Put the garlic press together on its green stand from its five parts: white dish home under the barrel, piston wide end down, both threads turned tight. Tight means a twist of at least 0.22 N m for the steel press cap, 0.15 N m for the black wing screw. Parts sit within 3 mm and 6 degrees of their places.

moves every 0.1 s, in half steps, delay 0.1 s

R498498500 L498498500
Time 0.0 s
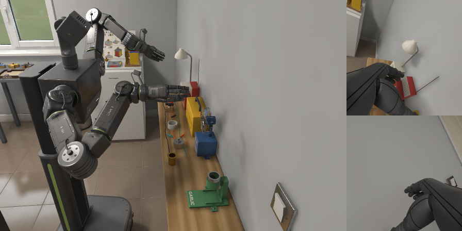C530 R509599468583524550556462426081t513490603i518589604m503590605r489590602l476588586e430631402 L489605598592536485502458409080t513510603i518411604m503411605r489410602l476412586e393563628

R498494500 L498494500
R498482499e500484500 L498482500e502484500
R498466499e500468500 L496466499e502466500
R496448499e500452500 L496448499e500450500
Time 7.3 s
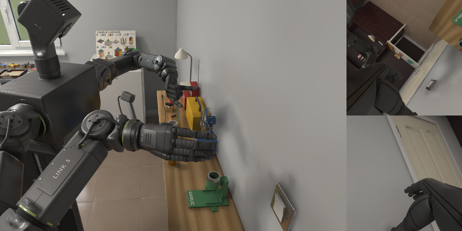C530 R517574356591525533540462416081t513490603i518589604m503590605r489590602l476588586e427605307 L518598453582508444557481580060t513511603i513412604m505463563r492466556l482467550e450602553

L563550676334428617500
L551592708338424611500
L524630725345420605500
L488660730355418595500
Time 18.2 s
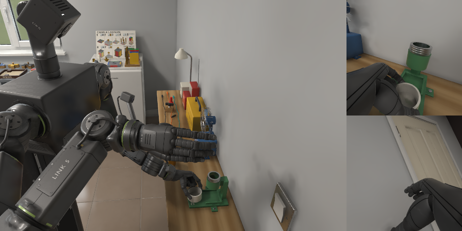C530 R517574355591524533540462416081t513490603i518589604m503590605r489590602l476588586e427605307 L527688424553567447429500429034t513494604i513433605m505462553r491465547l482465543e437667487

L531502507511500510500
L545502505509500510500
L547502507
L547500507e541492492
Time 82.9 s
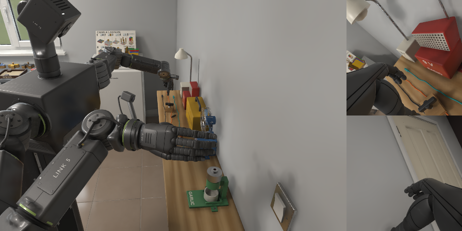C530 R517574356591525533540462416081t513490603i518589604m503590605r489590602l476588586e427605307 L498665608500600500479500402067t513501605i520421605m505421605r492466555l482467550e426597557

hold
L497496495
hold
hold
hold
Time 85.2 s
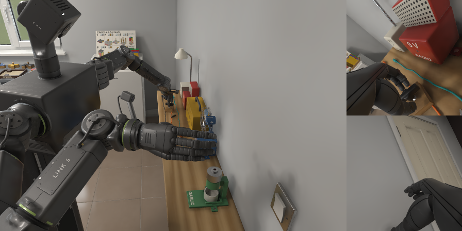C530 R517574356591524533540462416081t513490603i518589604m503590605r489590602l476588586e427605307 L498686607499600500479500402029t513481605i520440605m505440605r492466555l482467550e440596556

Lt500495500i500505500m500505500
Lt500495500i500505500m500505500
Lt500495500i500505500m500505500
Lt500495500i500505500m500505500
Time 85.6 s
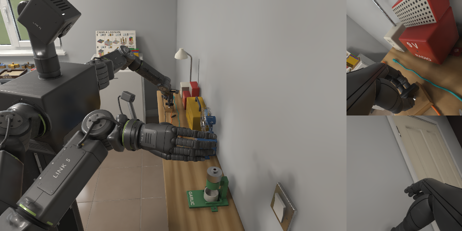C530 R517574356591525533540462416081t513490603i518589604m503590605r489590602l476588586e427605307 L498686607499600500479500402015t513475605i520447605m505447605r492466555l482467550e440596556

Lt500500499m500501500
Lt500493498i499503499m500502499
L498498499t501486495i498504498m500505497r500500498l500500498
Lt501484495i498504498m500506497
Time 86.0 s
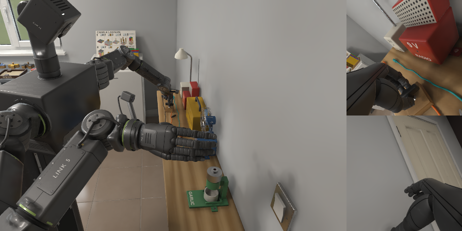C530 R517574356591525533540462416081t513490603i518589604m503590605r489590602l476588586e427605307 L498686607499600500479500402012t513474605i521450606m505448606r492466555l482467550e440596556

Lt501488496i499504498m500505497r500500497
L498492499i499505498l501500498
L498482499t501490497r500500498
L498472499r500500498l501500498
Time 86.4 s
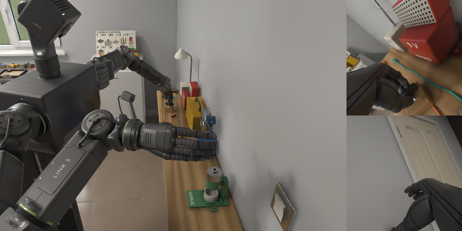C530 R517574356591525533540462416081t513490603i518589604m503590605r489590602l476588586e427605307 L498686607499600500479500402011t513472604i520449605m506448605r492466552l482467548e440596556

L498462499e481490505
L498456490500504500500m499506498r500500498l500500498e468488504
L500452475500512500500
L502448450500524500500r500500498l500500498
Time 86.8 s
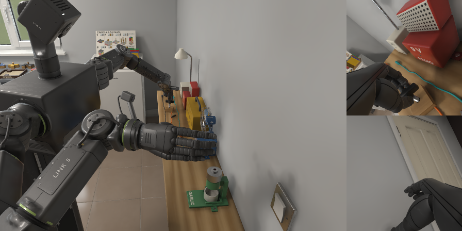C530 R517574356591525533540462416081t513490603i518589604m503590605r489590602l476588586e427605307 L498682607499600500479500402011t513472604i520449605m506448605r492466551l483467546e436595556

L504446420500534498500t501488496i499506498r500499498
L508448395500542498500t501487496i499507498m500507498l500499499
L512450377500546498500t501485495m500507497
L516454368500548500500r499499499l500499499e450490496
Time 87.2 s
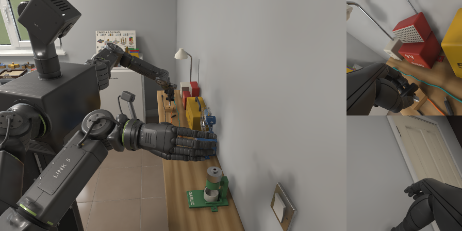C530 R517574356591524533540462416081t513490603i518589604m503590605r489590602l476588586e427605307 L499672595500600500462500407010t513472604i520449605m505448605r492465548l482467544e425593557

L517458364500546500500e462494497
L517460364500546500500t501486495l500499499e475496498
L518462361498542500500e488496501
L518464361498540500500
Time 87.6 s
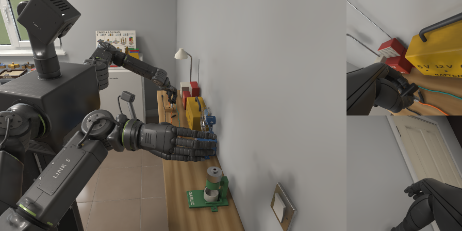C530 R517574356591524533540462416081t513490603i518589604m503590605r489590602l476588586e427605307 L502666576500600501442501419010t513472604i520450605m505448605r491465547l482466543e418591556

L520464361498538500500
L522466360498536500500
L522468360498532500500
L524470360498530500500
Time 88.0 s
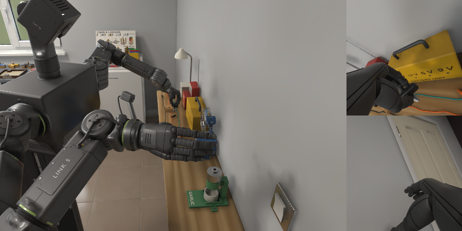C530 R517574356591524533540462416081t513490603i518589604m503590605r489590602l476588586e427605307 L506658550500600501423501436010t513472604i520450605m505448605r491465547l482465543e419590556

L525470362498528500500e565508502
L527472361498526500500e578512499
L529472363498524500500
L531474362498522500500
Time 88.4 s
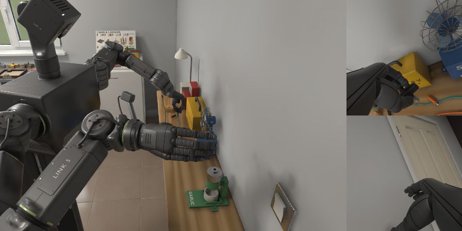C530 R517574356591525533540462416081t513490603i518589604m503590605r489590602l476588586e427605307 L510654530500600501414500449010t513472604i520450605m505448605r491465547l482465543e430591557

L531474364498520500500
L529476377498516499500
L523482405500512498500
L517488428500508498500
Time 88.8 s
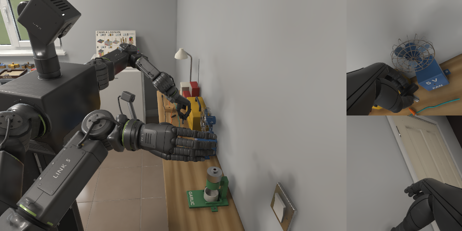C530 R517574356591525533540462416081t513490603i518589604m503590605r489590602l476588586e427605307 L517649504499600501408500461010t513472604i520450605m505448605r491465547l482465543e448592554

Re500500498 L512490441498506500500e564488475
Re500498500 L511490448498506500500e560474475
L519486437500506500500e573460463
L527484413500508500500e596446440
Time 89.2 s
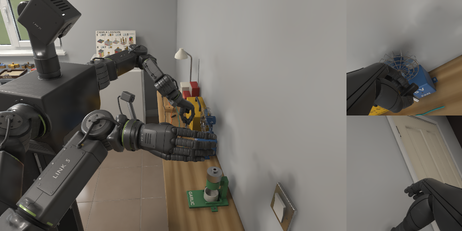C530 R517574356591524533540462416081t513490603i518589604m503590605r489590602l476588586e427605307 L520648492500600500406500465010t513472604i520450605m505448605r491465547l482465543e460591550

L535482386500510500500e615440417
L540480372500510500500e618440398
L540480366500508500500t500487496m500508497r500499499e612434381
L540482364500506500500e599426370
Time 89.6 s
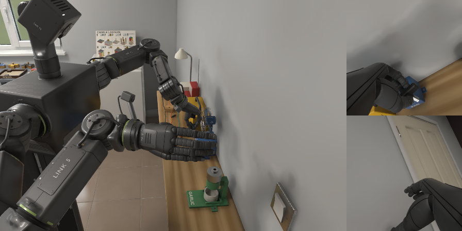C530 R517574356591525532540462416081t513490603i518589604m503590605r489590602l476588586e427605307 L526645475500600500405500470010t513472604i520450605m505448605r491465547l482465543e478582538

L542484365500506498500e584428359
L545486367e568436355
L547488368e557460358
L547492368e546484366
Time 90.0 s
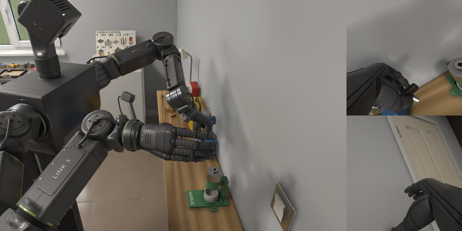C530 R517574355591524532540462416081t513490603i518589604m503590605r489590602l476588586e427605307 L533643452500600501404500473010t512472604i520450605m505449605r491464547l482465542e493570514

L545500377498502500500e537504377
L539510395
L528514423
L516510457
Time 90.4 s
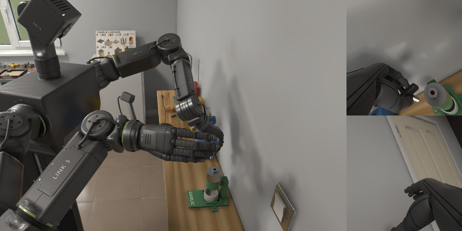C530 R517574355591524532540463416081t513490603i518589604m503590605r489590602l476588586e427605307 L541643431499600501404499473010t512472604i520450605m505449605r491464547l482465542e500568493

hold
hold
hold
hold
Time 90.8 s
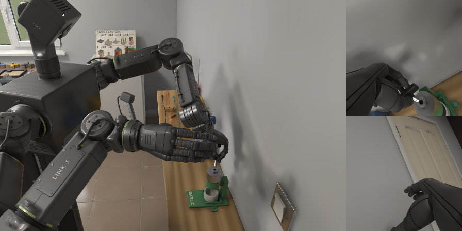C530 R517574355591524533540462416081t513490603i518589604m503590605r489590602l476588586e427605307 L544644425499600500404499474010t512472604i520450605m505449605r491464547l482465542e501570487

hold
hold
L497500503
L497500505
hold
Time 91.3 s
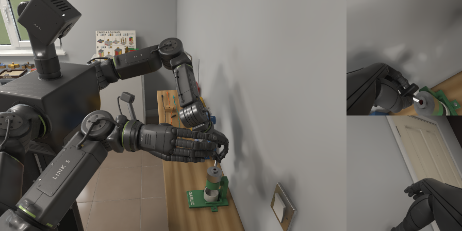C530 R517574355591524533540462416081t513490603i518589604m503590605r489590602l476588586e427605307 L544644425499600500404500474010t512472604i520450605m505449605r491464547l482465542e501570487

hold
hold
L499498502
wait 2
L496504501501500498500
L494512501505500497500
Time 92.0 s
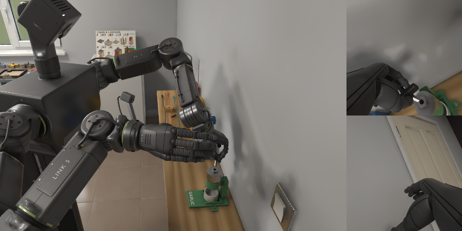C530 R517574355591524533540462416081t513490603i518589604m503590605r489590602l476588586e427605307 L544644426499600500404500474010t512472604i520450605m505449605r491464547l482465542e501570488

L494518500
L496518501
L496516501
L497516503
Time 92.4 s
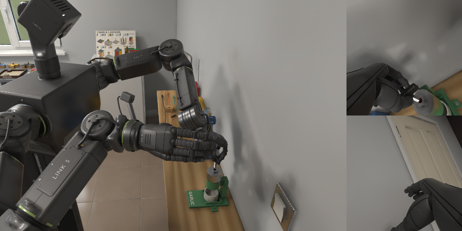C530 R517574355591524533540462416081t513490603i518589604m503590605r489590602l476588586e427605307 L543646426501600502404501474010t512472604i520450605m505449605r491464547l482465542e502571486

L497514503
L499514502500506500500
L498508500500540500500e498500525
L499504502500582500500e491492560
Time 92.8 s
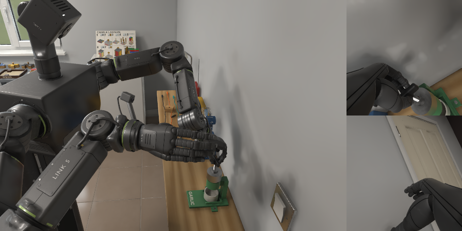C530 R517574355591524533540462416081t513490603i518589604m503590605r489590602l476588586e427605307 L543650426501600503403501474010t512472604i520450605m505449605r491464547l482465542e502573486

L495500503498614500500e486508592
L495500505498628500500
L495500505498628500500e483530589
L495500505498624500500
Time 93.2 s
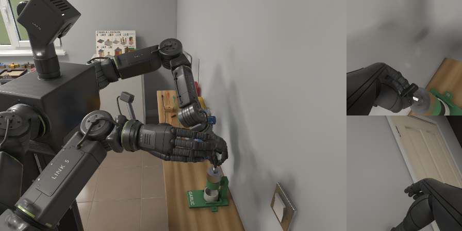C530 R517574355591524533540462416081t513490603i518589604m503590605r489590602l476588586e426605307 L543650426501600502404500529010t512472605i520450605m505449605r491464547l482465542e500573498

L495500505498616499500e490520542
L499498502497606497500e496544532
L499498502497596497500e501584529
L499498502496572499500
